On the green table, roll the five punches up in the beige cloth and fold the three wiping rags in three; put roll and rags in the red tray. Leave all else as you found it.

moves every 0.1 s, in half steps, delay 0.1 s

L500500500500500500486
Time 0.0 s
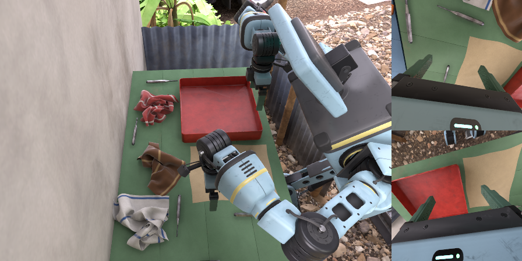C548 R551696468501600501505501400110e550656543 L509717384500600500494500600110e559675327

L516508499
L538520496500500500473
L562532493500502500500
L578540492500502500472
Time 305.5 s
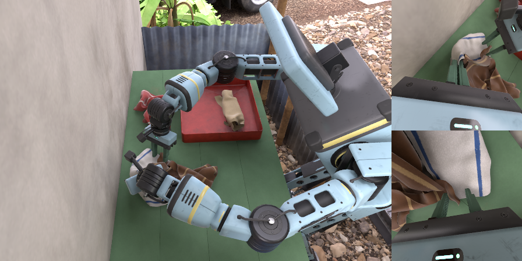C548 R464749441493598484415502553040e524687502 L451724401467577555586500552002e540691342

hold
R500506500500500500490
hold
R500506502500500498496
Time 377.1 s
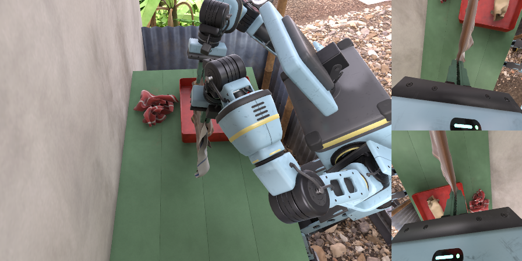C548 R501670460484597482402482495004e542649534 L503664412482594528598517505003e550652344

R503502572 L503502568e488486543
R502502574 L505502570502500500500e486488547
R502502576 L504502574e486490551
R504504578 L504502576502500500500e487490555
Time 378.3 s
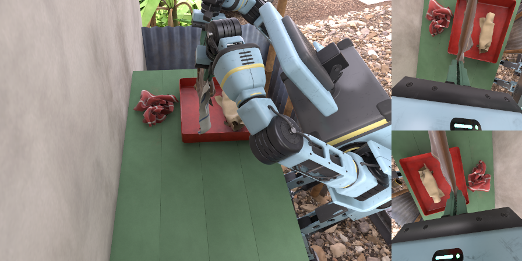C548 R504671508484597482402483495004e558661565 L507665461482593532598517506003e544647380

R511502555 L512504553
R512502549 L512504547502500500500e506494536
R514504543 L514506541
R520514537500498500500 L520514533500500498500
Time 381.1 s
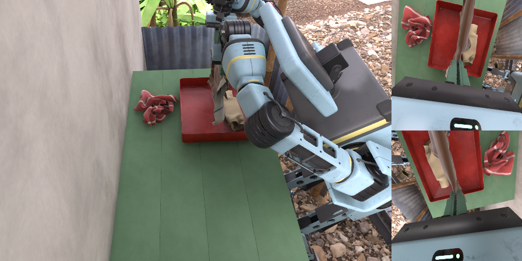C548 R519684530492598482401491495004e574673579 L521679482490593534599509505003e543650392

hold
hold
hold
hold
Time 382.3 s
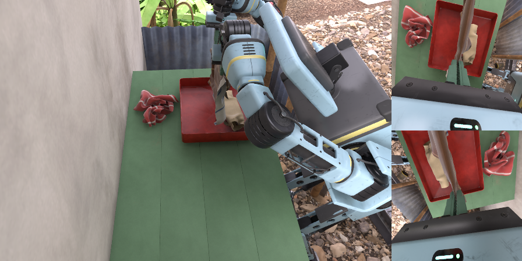C548 R519684530492598482401491495004e574673579 L521679482490593534599509505003e543650392

hold
hold
hold
hold
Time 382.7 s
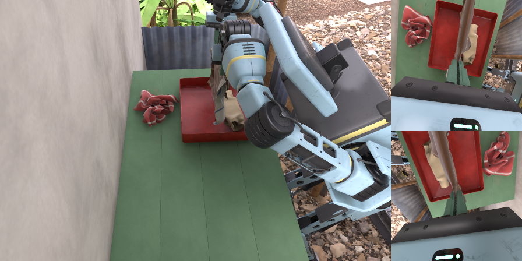C548 R519684530492598482401491495004e574673579 L521679482490593534599509505003e543650392

R506510502502500498500 L506512498498500498500
R512522503504500496500 L514522499498500496500
R514526501506500496500 L516528499500500494500
R512526501506500496500 L512528497
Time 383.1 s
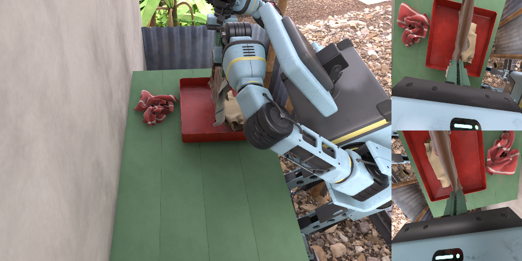C548 R521688530494599485400493495004e575674580 L524683482492594534600506505003e542652391

R502524500 L502524496
R492518500 L492518498
R480514501502500500500 L480516497
R470512499504500502500 L470514495500500500500
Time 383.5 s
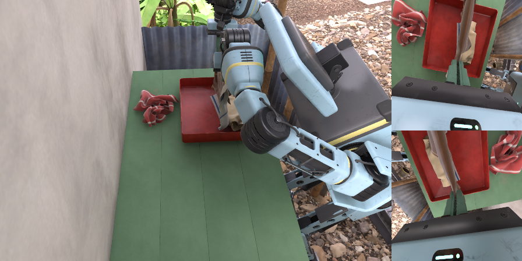C548 R520692530495599486400495494004e574675580 L522687482493594534600506505003e541655390

R462512498 L464512494
R458510498502502502500 L460510496502500502500e496508500
R456510498502502502500 L458512496e496508500
R456512498504500504500 L456512496502500504500
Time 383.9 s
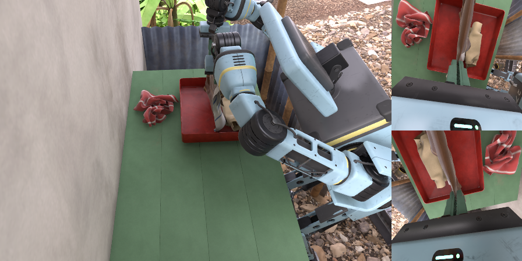C548 R512694529494599487400494495004e570674577 L514689482492593535600506505003e540657391

R458512498 L458514496
R460514498502500504500 L460514496502500504500
R462518498502500506500 L464518496502500504500
R464522498502500506500 L466522496502500504500
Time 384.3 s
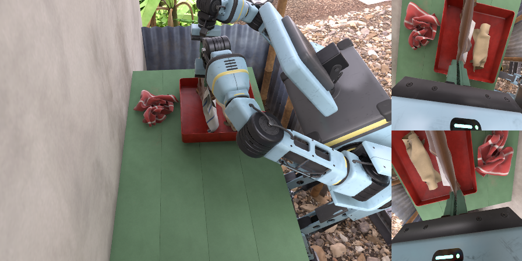C548 R503697529492599489401491494004e566675575 L506692481490592537599509505003e538660391

R464524498504500508500 L464526496502500506500
R464526498504502508500e492502496 L464528496502500508500
R466528498502502508500e492502496 L466530494502500508500
R468530498502500508500e494506498 L468530496502500508500
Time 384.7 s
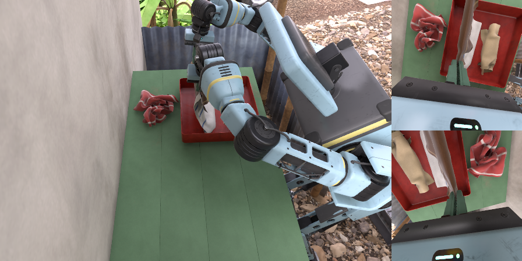C548 R496703529487599490401486495004e563675574 L499698481485591538599514505003e537664391

R472530499504500506500 L472530497
R474530499 L476530497500500504500
R478530499502500504500 L478530495e496510500
R482530499504502502500 L482530497
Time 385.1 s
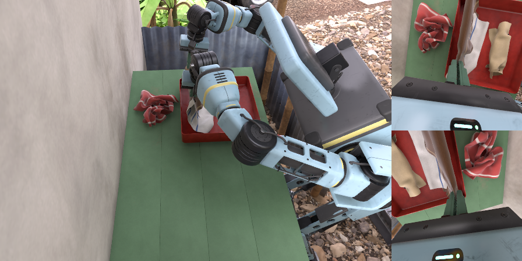C548 R491709528484598492402483494004e562677573 L493704481483591538598517505003e536667391

R484528499504502502500 L484528497
R484528499504500502500 L486530495
R488526499504500500500 L488526497
R490520500 L490520498
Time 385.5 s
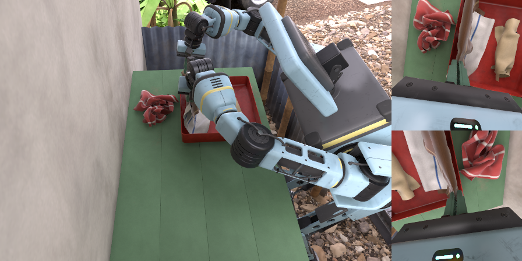C548 R488715528483598494402483494004e560678572 L491709480483591538598517505003e535670391

R494510500 L494512498
hold
R498502500
hold
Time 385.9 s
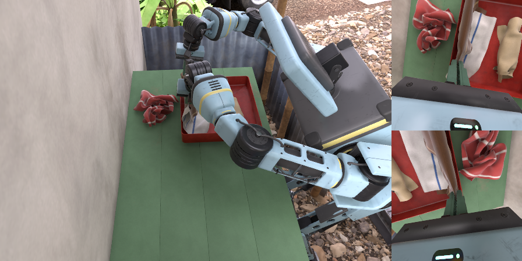C548 R487716528483598495402483494004e560679572 L490711480482591538598517505003e535671392

hold
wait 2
R500488500 L500490496
R500476500 L500476496
R500464498 L500466498
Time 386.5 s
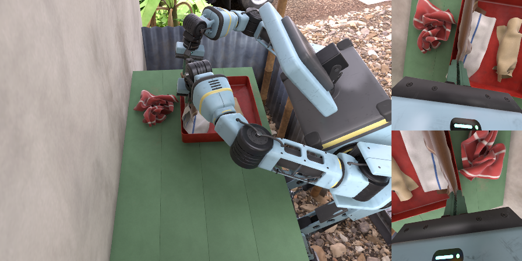C548 R487714528483598495402483494004e559678572 L490709480482591538598517505003e535670392

R500458500498500502500 L500460498
R502454500 L502454498
R502452500498500500500 L502452498e512468507
R502450500498500500500 L502450498e512472509
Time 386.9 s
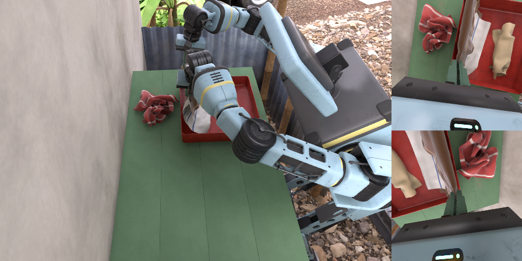C548 R488704528483598493402483495004e559675571 L490699480482591538598517505003e537665394

R504450500498500500500 L502450498e512476509
R508450500498498500500 L506450498
R512448501498498500500 L512448499
R518444501498500502500e510474498 L518446499
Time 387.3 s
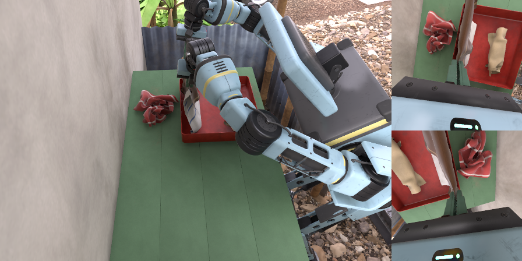C548 R489693528484598491402483494004e558671569 L492688480483591538598517505003e539660396

R522444501496500500500 L522446499
R522450501 L522450499
R518462501498500500500 L518460499
R510478500 L508478498
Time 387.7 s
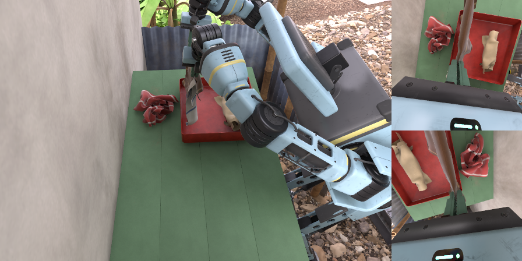C548 R494682528484598489402483495004e560667569 L497677481482591538598517505003e542655397

hold
hold
hold
hold
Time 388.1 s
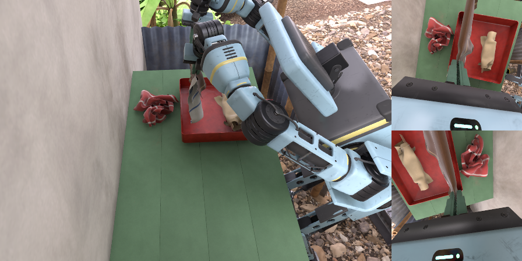C548 R494682529484598488402483495004e560667569 L497676481482591538598517505003e542654397

hold
hold
hold
hold
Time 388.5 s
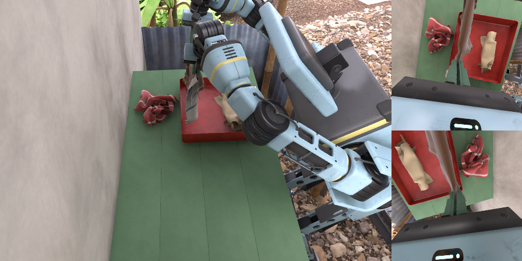C548 R494681529484598488402483495004e560667569 L497676481482591538598517505003e542654397

hold
hold
hold
hold
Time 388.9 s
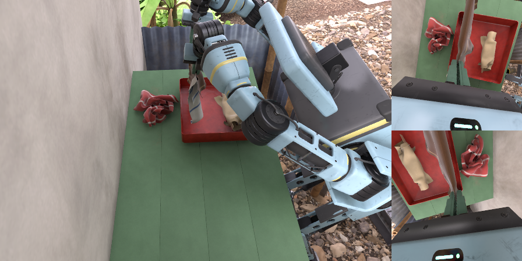C548 R494681529484598488402483495004e560667569 L497676481482591538598517505003e542654397

hold
hold
hold
hold
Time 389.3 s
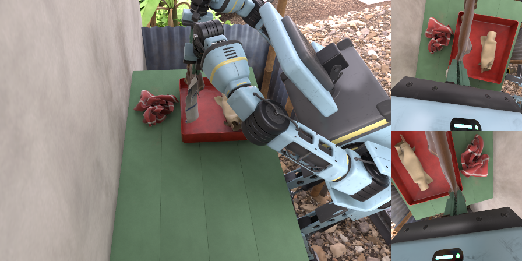C548 R494681529484598488402483495004e560667569 L497676481482591538598517505003e542654397

hold
hold
hold
hold
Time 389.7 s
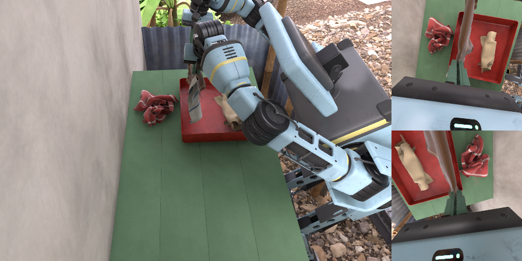C548 R494681529484598488402483495004e560667569 L497676481482591538598517505003e542654397

hold
hold
hold
hold
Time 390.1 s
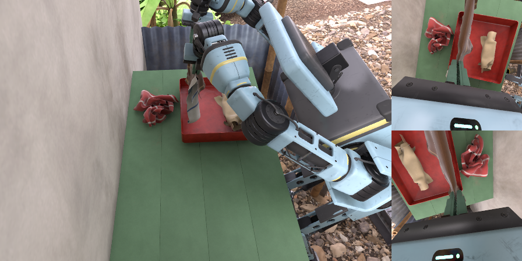C548 R494681529484598488402483495004e560667569 L497676481482591538598517505003e542654397

hold
hold
hold
hold
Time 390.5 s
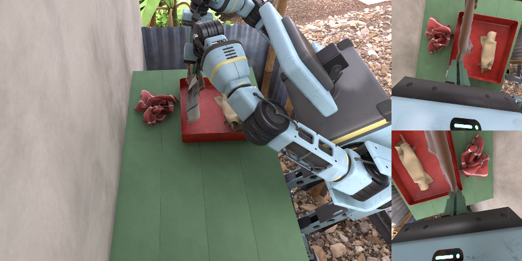C548 R494681529484598488402483495004e560667569 L497676481482591538598517505003e542654397

hold
hold
hold
hold
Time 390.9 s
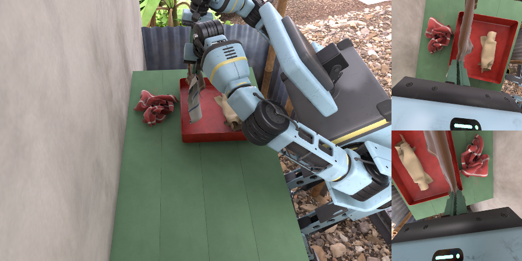C548 R494681529484598488402483495004e560667569 L497676481482591538598517505003e542654397

hold
hold
hold
hold
